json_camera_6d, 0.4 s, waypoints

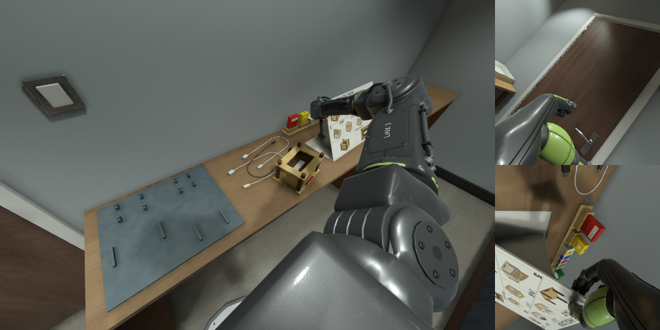R 384 -252 828, 86 -25 45, -49 -13 86, 6, tips 15 36 123, 23 56 124, 6 58 123, -10 40 63, -21 39 57. L -486 301 45, -24 -69 68, 92 7 39, 96, tips 15 12 123, 21 -106 124, 4 -106 125, -13 -107 122, -28 -104 102. Base. Head -40 45. Camera 632, 0 -70 -71
{"right": {"position": [0.384, -0.252, 0.828], "rotation": [0.158, 0.959, 0.234, -0.492, -0.129, 0.861], "gripper": 0.006, "thumb": [0.015, 0.036, 0.123], "index": [0.023, 0.056, 0.124], "middle": [0.006, 0.058, 0.123], "ring": [-0.010, 0.040, 0.063], "little": [-0.021, 0.039, 0.057]}, "left": {"position": [-0.486, 0.301, 0.045], "rotation": [0.318, -0.720, -0.617, 0.917, 0.069, 0.392], "gripper": 0.096, "thumb": [0.015, 0.012, 0.123], "index": [0.021, -0.106, 0.124], "middle": [0.004, -0.106, 0.125], "ring": [-0.013, -0.107, 0.122], "little": [-0.028, -0.104, 0.102]}, "base": [0.000, 0.000, 0.000], "head": [-0.699, 0.792]}

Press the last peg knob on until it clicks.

{"right": {"position": [0.385, -0.252, 0.829], "rotation": [0.161, 0.959, 0.235, -0.498, -0.126, 0.858], "gripper": 0.004, "thumb": [0.015, 0.038, 0.125], "index": [0.024, 0.056, 0.125], "middle": [0.006, 0.057, 0.126], "ring": [-0.010, 0.041, 0.066], "little": [-0.021, 0.039, 0.059]}, "left": {"position": [-0.486, 0.301, 0.046], "rotation": [0.317, -0.720, -0.618, 0.918, 0.068, 0.391], "gripper": 0.096, "thumb": [0.015, 0.012, 0.123], "index": [0.021, -0.106, 0.124], "middle": [0.004, -0.106, 0.125], "ring": [-0.013, -0.107, 0.122], "little": [-0.028, -0.104, 0.102]}, "base": [0.000, 0.000, 0.000], "head": [-0.697, 0.792]}
